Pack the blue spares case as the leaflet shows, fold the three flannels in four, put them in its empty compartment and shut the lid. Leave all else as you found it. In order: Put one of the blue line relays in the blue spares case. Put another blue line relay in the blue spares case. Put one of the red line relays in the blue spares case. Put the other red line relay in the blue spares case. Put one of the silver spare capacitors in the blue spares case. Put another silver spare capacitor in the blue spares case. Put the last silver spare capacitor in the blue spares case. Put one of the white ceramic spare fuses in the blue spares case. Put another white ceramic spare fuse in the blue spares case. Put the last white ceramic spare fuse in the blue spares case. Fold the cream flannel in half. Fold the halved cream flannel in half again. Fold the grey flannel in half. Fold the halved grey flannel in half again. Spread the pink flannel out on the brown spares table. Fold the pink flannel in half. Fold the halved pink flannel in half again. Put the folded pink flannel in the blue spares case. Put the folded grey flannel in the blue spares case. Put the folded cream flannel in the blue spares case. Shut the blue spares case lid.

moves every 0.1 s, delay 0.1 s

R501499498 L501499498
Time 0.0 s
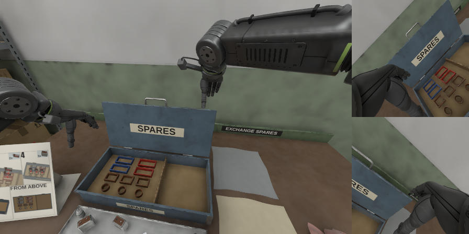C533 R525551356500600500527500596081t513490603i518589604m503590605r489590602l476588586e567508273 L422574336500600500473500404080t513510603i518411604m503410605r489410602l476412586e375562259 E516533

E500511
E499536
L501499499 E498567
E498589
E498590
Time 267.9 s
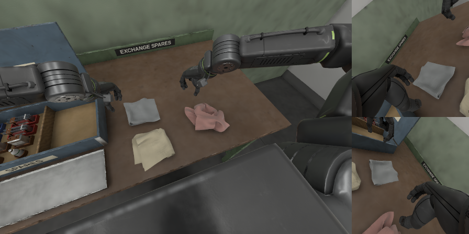C558 R514596340505600496429506571041t513513604i520566605m505566605r492534555l482533550e605537309 L446596323499600494491494401041t512487604i520434606m505434605r492466555l482467549e391528259 E480558

B491444501
B490439501
B489437501
B489437501
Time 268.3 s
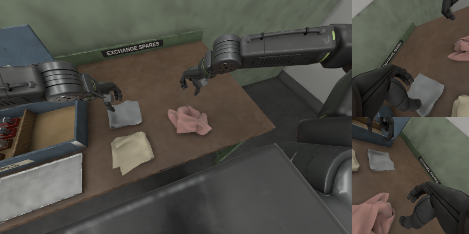C558 R514596340504600496429506571041t513513604i520566605m505566605r492534555l482533550e601537308 L445596323499600494491494401041t512487604i520434606m505434605r492466555l482467549e386528258 E480558

B490440501
B491446501
B493455500
B494466500
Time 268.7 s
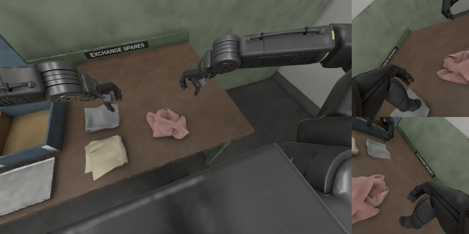C558 R513597340504600496429506570041t513513604i520566605m505566605r492534555l482533550e600537308 L445596323498600494491494401041t512487604i520434606m505434605r492466555l482467549e385528257 E480558

B496479500
hold
hold
hold
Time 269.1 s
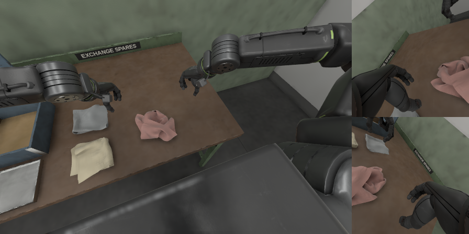C558 R513597340504600496429506570041t513513604i520566605m505566605r492534555l482533550e599537308 L444596323499600494491494401041t512487604i520434606m505434605r492466555l482467549e384528257 E480558

hold
hold
hold
hold
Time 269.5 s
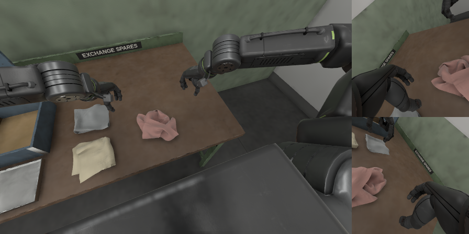C558 R514597340504600496429506570041t513513604i520566605m505566605r492534555l482533550e601537308 L445596323499600494491494401041t512487604i520434606m505434605r492466555l482467549e387528258 E480558

hold
L499500499i500501500m500501500l500501501
L501502500500503500500t500495500i500506500m500505500
L503505502501506500500
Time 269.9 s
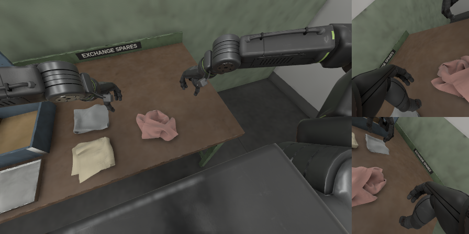C558 R514596340504600496429506570041t513513604i520566605m505566605r492534555l482533550e601537308 L445596323499600494491494401041t512487604i520434606m505434605r492466555l482467550e386528258 E480558

L506510504501511500500t500495500i500506500m500505500
L507513506501515499500t500496500i500505500m500505500
L509517508501519499500t500496500m500504500
L510518509502522499500t501492499i499505499m500504499r500500499l501499499
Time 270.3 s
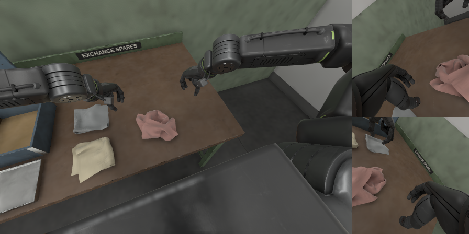C558 R514596340504600496429506570041t513513604i520566605m505566605r492534555l482533550e601537308 L447599324498600495481495402029t513482605i520441606m505440605r492466555l482468550e386529259 E480558

L511520510502523499500t500499500i500500499m500501500r500499500l501500500
L511520510502524498500t499500500i500499500r500500501e506508512
L511521510502524498500t499502500r500500501
L511520510502524498500
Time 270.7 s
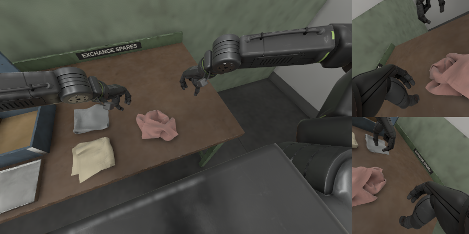C558 R514597340504600496429506570041t513513604i520566605m505566605r492534555l482533550e601537308 L450605328498600497457496410022t513478604i520443605m505443605r492466555l482467550e388533262 E480558

L510519509502523499500
L509517509502522499500
L508522508502519499500
L507527507502516499500
